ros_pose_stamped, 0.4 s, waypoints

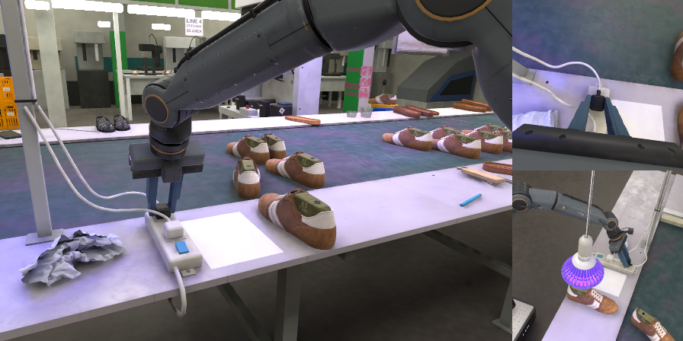R 835 300 51, 48 0 -88, -1 -100 -1, 31. Camera 105 454 360, 85 -44 -30, -45 -89 3
pose: {position: {x: 0.8354, y: 0.3000, z: 0.0511}, orientation: {x: -0.969, y: 0.005, z: -0.248, w: 0.002}}
gripper: {position: 0.0308}

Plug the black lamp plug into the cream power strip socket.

pose: {position: {x: 0.8356, y: 0.2999, z: 0.0540}, orientation: {x: -0.969, y: 0.005, z: -0.248, w: 0.002}}
gripper: {position: 0.0458}
